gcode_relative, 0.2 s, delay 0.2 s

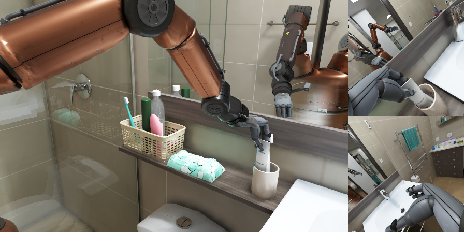R 532 -94 364, 29 90 -34, 90 -38 -22, 81, tips 13 -10 103, 18 89 104, 3 90 105, -11 90 102. L 620 478 153, 30 -8 -95, -82 -52 -22, 1, tips 12 -33 105, 18 -47 105, 3 -46 105, -11 -41 102. Camera 301 -182 474, 10 94 -32, 99 -10 0

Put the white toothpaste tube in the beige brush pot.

T1 G91 G1 X0.0 Y0.1 Z0.0
T2 G91 G1 X-0.1 Y0.1 Z0.0 A0.0 B0.0 C0.0 S0.0
T2 M100 (thumb) 0.5 1.0 0.0
